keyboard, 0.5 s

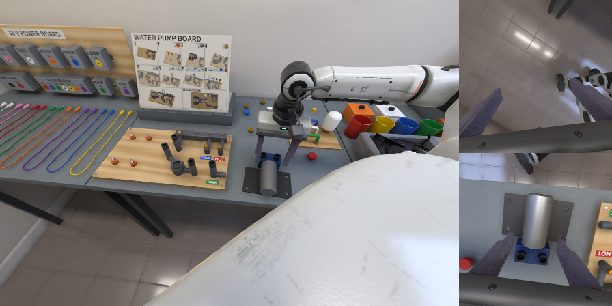R 138 417 333, 0 100 0, -98 0 18, 80. L -503 240 -103, 0 100 0, 83 0 56, 128. Base. Head -34 49. Camera 510, 0 76 66, 100 0 0

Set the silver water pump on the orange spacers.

R> f29 s5
